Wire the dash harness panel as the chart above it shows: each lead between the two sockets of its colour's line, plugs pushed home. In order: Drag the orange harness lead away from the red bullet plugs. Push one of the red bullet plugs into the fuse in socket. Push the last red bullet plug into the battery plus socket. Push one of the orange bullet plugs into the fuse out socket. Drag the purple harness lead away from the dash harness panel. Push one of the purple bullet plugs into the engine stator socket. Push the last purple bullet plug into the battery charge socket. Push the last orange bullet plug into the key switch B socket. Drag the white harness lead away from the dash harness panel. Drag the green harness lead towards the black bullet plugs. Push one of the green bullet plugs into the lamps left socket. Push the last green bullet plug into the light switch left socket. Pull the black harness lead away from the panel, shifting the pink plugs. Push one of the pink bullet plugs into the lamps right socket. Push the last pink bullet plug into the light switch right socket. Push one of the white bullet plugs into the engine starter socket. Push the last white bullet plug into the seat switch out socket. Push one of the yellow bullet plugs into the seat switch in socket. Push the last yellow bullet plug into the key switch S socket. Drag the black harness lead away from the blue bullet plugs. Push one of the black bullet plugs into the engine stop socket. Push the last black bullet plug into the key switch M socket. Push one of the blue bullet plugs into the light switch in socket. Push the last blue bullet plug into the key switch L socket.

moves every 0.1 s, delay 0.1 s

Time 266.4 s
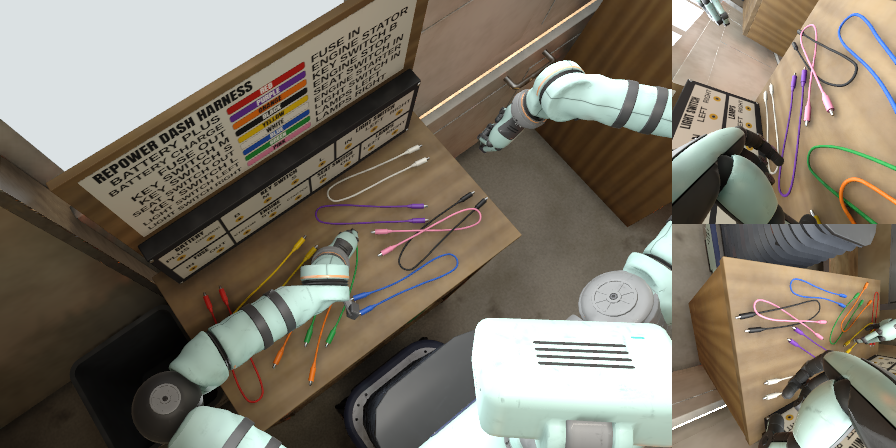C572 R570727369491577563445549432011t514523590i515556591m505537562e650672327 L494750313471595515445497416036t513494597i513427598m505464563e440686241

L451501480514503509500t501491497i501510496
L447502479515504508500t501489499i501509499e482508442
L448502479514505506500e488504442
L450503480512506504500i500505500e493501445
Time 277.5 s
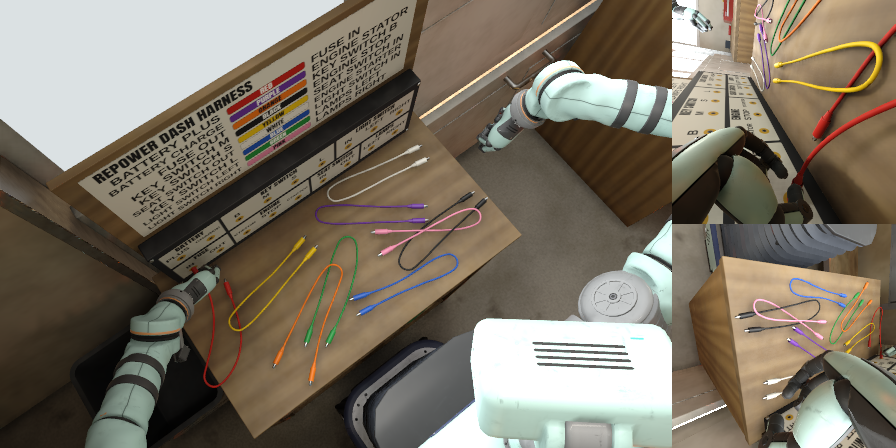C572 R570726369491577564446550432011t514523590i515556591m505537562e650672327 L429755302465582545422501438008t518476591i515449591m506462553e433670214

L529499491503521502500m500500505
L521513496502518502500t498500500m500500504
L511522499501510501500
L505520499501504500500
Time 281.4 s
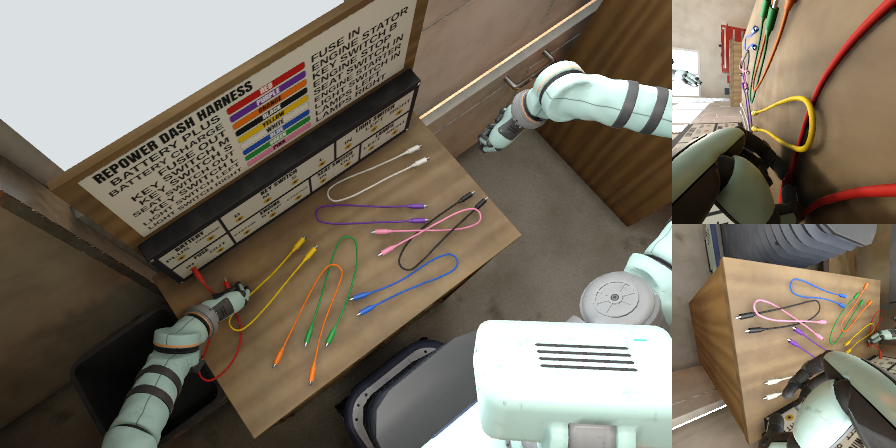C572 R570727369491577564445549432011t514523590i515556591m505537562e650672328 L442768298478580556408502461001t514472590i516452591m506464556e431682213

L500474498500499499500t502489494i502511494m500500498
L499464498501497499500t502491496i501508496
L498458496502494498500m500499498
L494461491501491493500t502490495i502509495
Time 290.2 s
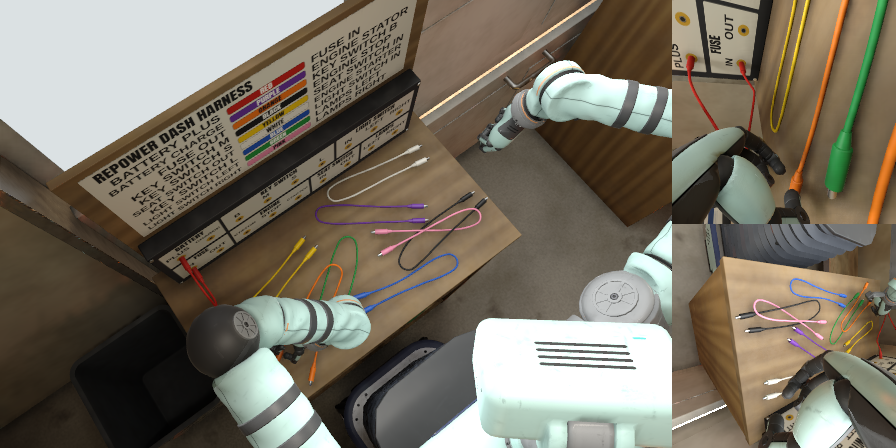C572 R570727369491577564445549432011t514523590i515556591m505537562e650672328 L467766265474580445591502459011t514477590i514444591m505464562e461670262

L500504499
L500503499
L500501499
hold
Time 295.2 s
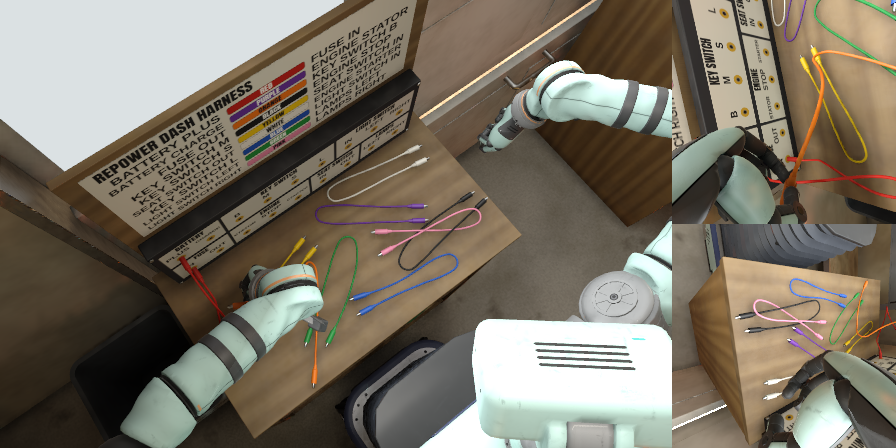C572 R570726369491577564445549432011t514523590i515556591m505537562e650672327 L456724284444574462508459409003t515474591i516455593m505462552e439658224

L493503511495523498500
L494505511495523499500
L494509511495523499500
L494514510495523499500
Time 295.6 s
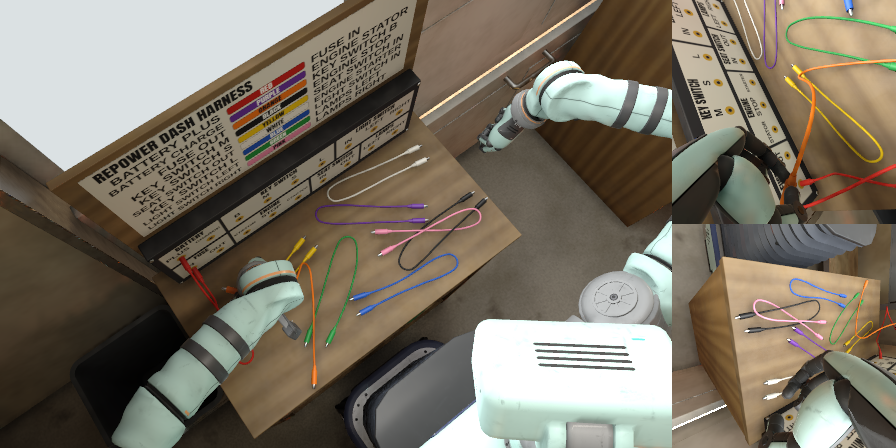C572 R570726369491577564445549432011t514523590i515556591m505537562e650672327 L453726290436573477475452416003t515474591i516455593m505462552e436665221

L493521510495523500500
L493528510496523501500
L494536510496522501500
L494542510496520501500
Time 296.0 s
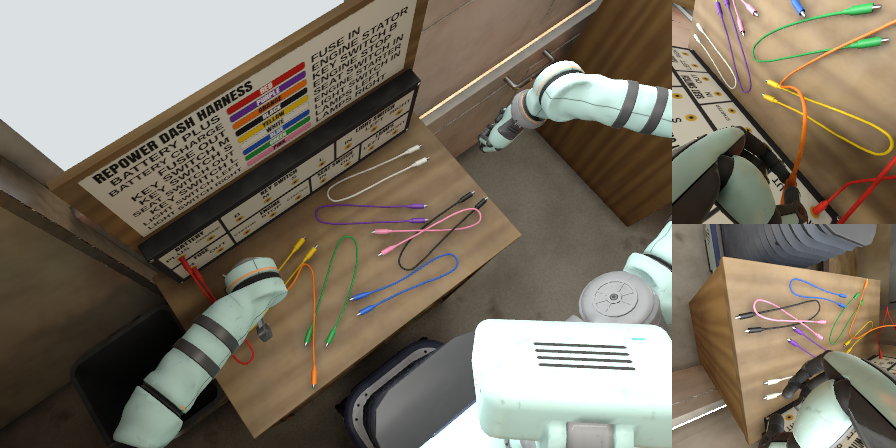C572 R570726369491577564445549432011t514523590i515556591m505537562e650672327 L450737296431572495449446433003t515474591i516456592m505462552e434674221

L492543512497517502500
L489540515498513502500
L489530516499509501500
L489519515500506501500
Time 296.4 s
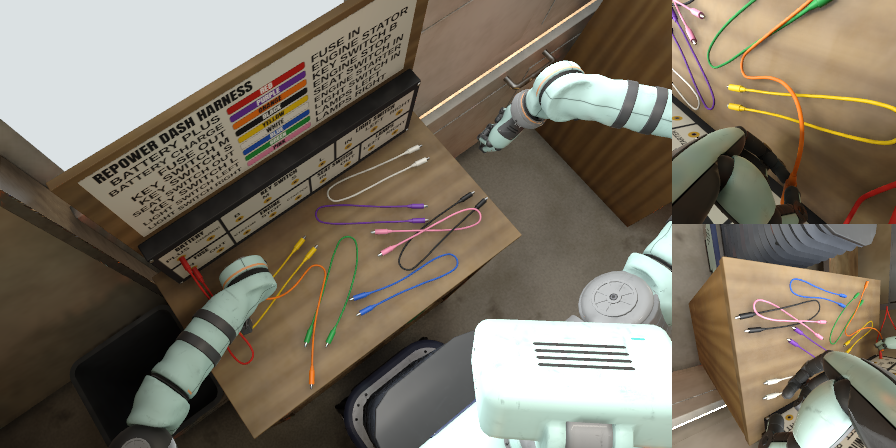C572 R570726369491577564446550432011t514523590i515556591m505537562e650672327 L446755303430571507436442450003t515474591i516456592m505462552e433687225

L491509512
L494503508
Lt501483490i504515488
L499499500t500487493i502511492
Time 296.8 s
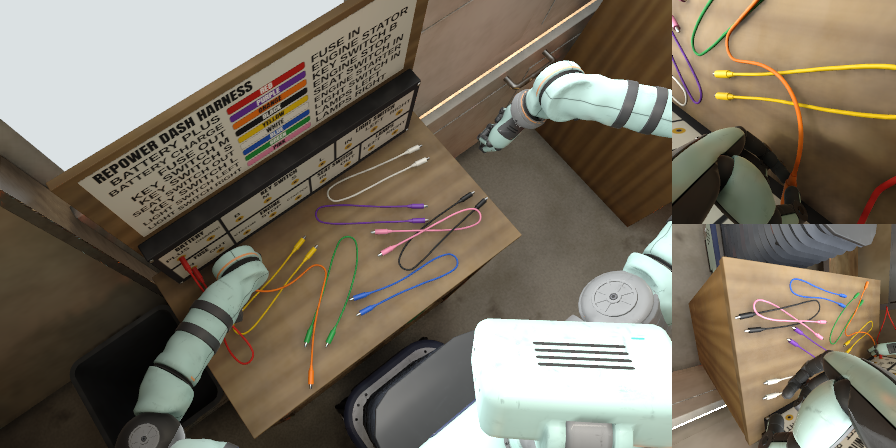C572 R570726369491577564446550432011t514523590i515556591m505537562e650672327 L442760308429570510435441452003t515474591i516456592m505462552e434691229

Lt500491495i502508494
hold
hold
Li502509494
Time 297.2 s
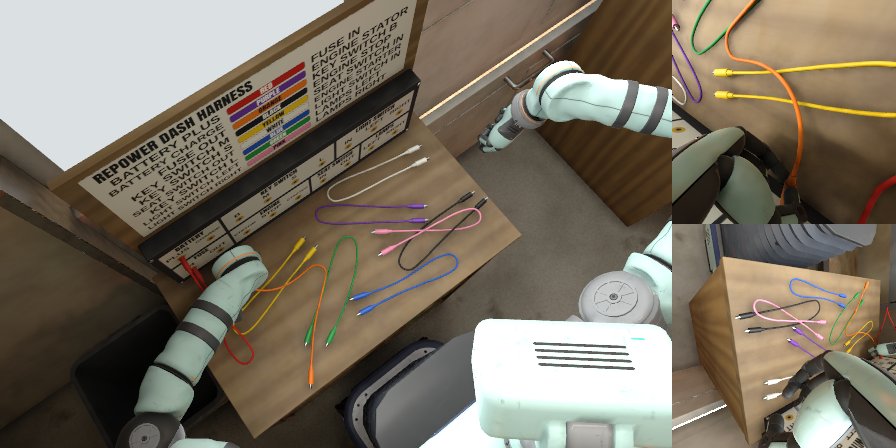C572 R570726369491577564445550432011t514523590i515556591m505537562e650672327 L442760308429570510435441452003t515474591i516455592m505462552e434692229

hold
L501497500500502500500
L501497502500503500500
L501497503500503500500
L501497503501503500500
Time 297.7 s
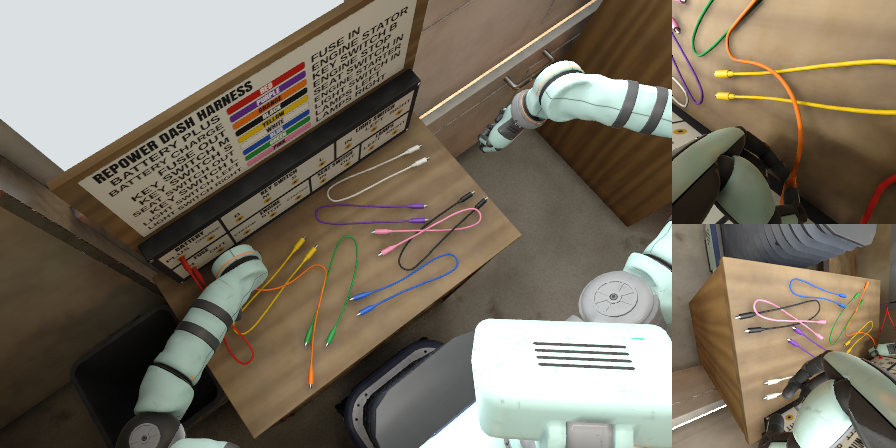C572 R570726369491577564445550432011t514523590i515556591m505537562e650672327 L442759309429570512434441453003t515474591i516455592m505462552e434691229

L500498503501503500500
L498499502
L498499502
L498498502
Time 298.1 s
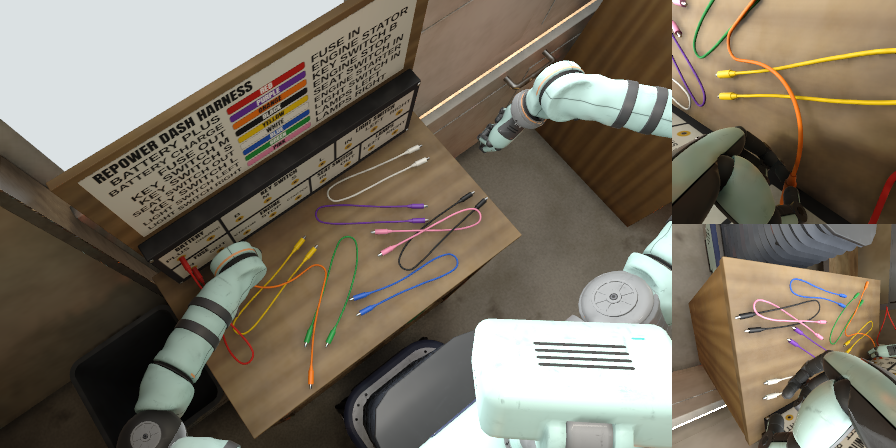C572 R570726369491577564445549432011t514523590i515556591m505537562e650672327 L442759311430570515432442456003t515474591i516455592m505462552e435692230

L498498502
L498499501
L498499501t500490496i502510494
Lt500488494i502511492
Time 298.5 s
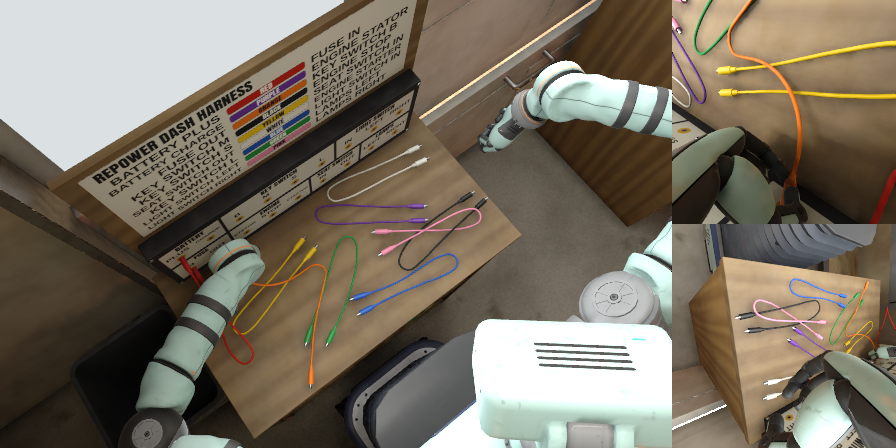C572 R570726369491577564445550432011t514523590i515556591m505537562e650672327 L442759312430570515432442455003t515474591i516455592m505462552e435692231

Lt501486493i503513491
Lt501485492i503514490
Lt501482490i503516488
L498499500i504517487
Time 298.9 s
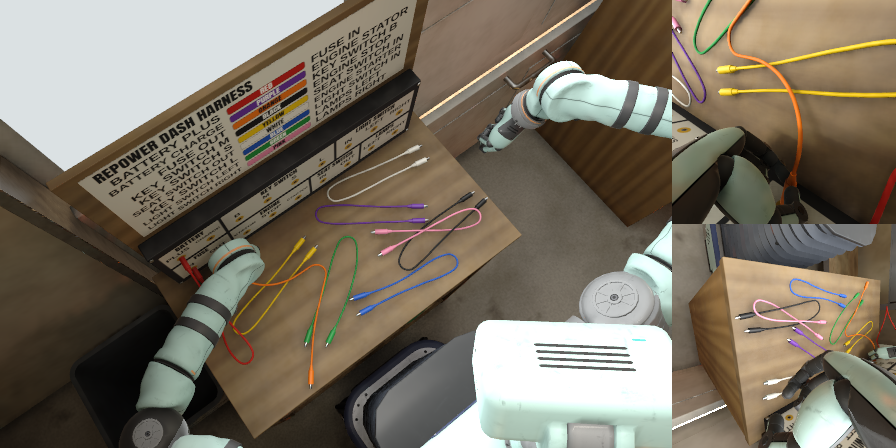C572 R570726369491577564445550432011t514523590i515556591m505537562e650672328 L441759312430570515432442455003t515474591i516455592m505462552e435692231

L497499501
L496498502
L495498502
L495498503
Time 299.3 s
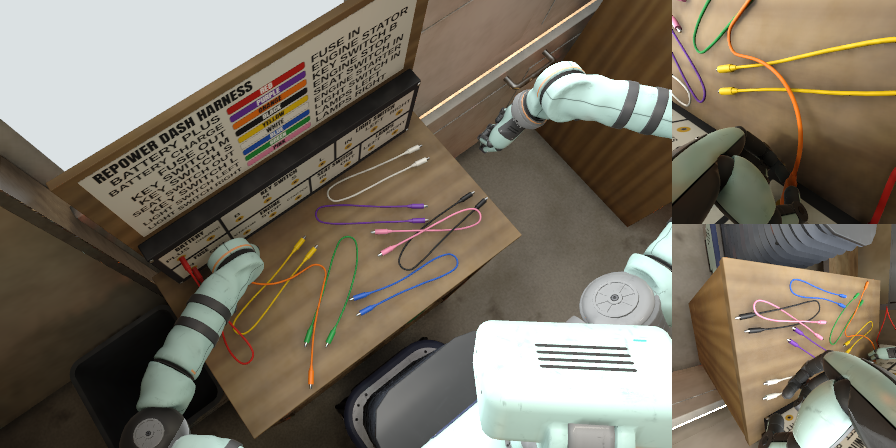C572 R570726369491577564445550432011t514523590i515556591m505537562e650672328 L441759312430570515432442456003t515474591i516455592m505462552e435692231

L495498503
L495498503
L494499504
L494499504
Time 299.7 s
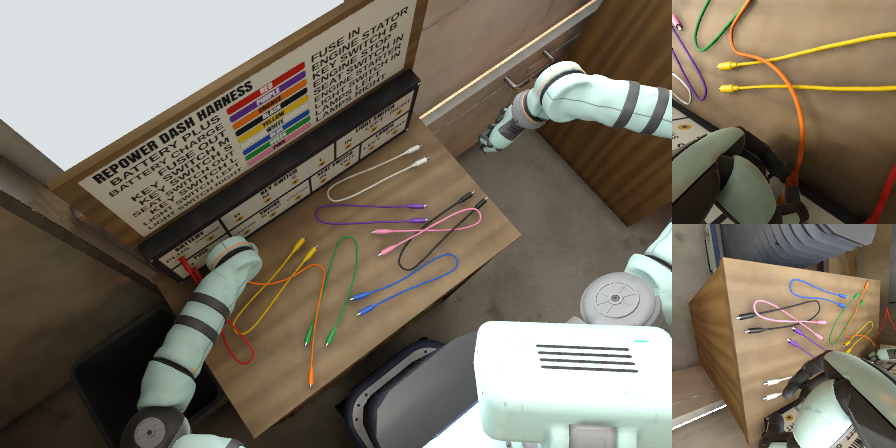C572 R570726369491577564445549432011t514523590i515556591m505537562e650672328 L441759313430570515432442456003t516474591i516455592m505462552e435692232

L494499504
hold
Lt500483490i503515489
Lt502485493i503512492
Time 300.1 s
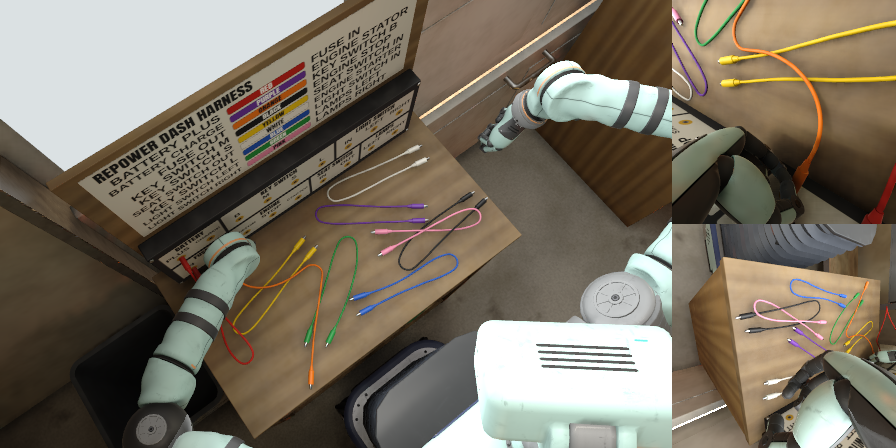C572 R570727369491577564445549432011t514523590i515556591m505537562e650672328 L439759315430570515432441456000t515468588i517461588m505462552e436692233

hold
hold
Lt502484491
hold
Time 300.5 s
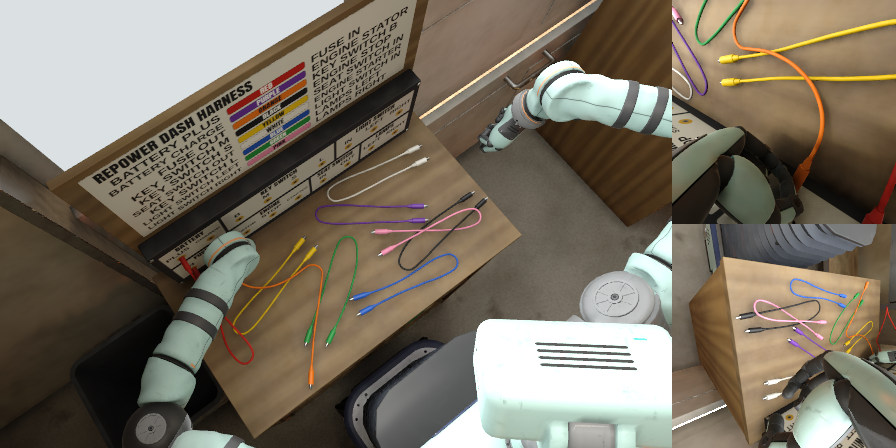C572 R570726369491577564445549432011t514523590i515556591m505537562e650672328 L439758315430570515432442455000t515467589i517460589m505462552e436692233

L499499499
hold
Lt502485490i503512490
Lt502486490i503511490
